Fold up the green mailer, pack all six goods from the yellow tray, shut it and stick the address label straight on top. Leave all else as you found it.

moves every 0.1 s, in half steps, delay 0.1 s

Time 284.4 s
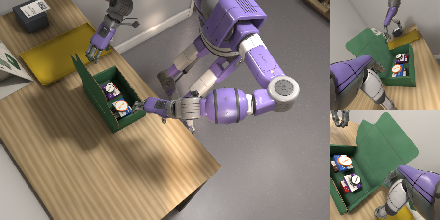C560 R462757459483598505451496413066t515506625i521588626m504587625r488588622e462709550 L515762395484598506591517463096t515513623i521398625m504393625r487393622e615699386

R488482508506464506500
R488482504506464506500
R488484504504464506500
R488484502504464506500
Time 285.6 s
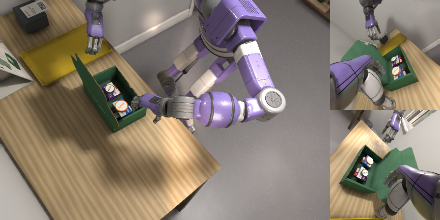C560 R453746461467594495533506406066t515506625i521588626m504587625r488588622e463700560 L511754392482598497573511433070t515496624i521412625m504411625r488410622e608713384

R488482504506464508500 L486474492484534502500t500498500i500501500
R488486502506464506500 L486476492482534502500t500496500i500504500
R486484498506462506500 L486474492482534502500t500501500i500499500
R486490490506462508500 L486476492484534502500t500501500
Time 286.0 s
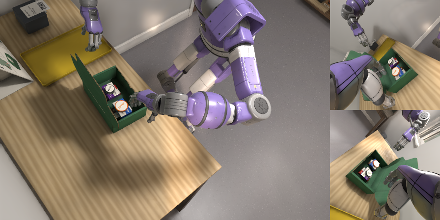C560 R451742462465593489557512419066t515506625i521588626m504587625r488588622e463699558 L508749390479597489553502415064t515492624i521415625m504413625r488412622e599721383

R488494480506464508500 L486476492484534502500
R488498472506464506500 L486476492484534502500
R488498466506464506500 L482476492484534502500
R488500464506464508500e498492440 L472480494484534502500
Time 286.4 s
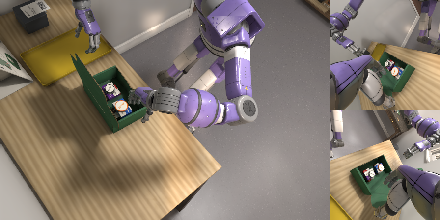C560 R448740457464592483576518438066t515506625i521588626m504587625r488588622e462700549 L504743388473595484529492405065t515493625i521413625m504413625r488412622e588723382

R486500464504464508500 L460486496482534502500
R486498464504464508500 L444492500482534502500
R488500464506462508500 L432496502484532502500
R488500464506462508500 L428498502484534502500e418478514
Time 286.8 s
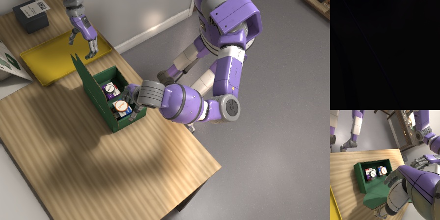C560 R445740448465591476589524463066t515506625i521588626m504587625r488588622e462699536 L494740387467592480504480402065t515493624i521413625m504413625r488412622e573723383

R488500466506468506500 L434498502484532502500e434466512
R494498480502480504500 L460498502490518502500e464476506
R498500492
R498498500500500502500
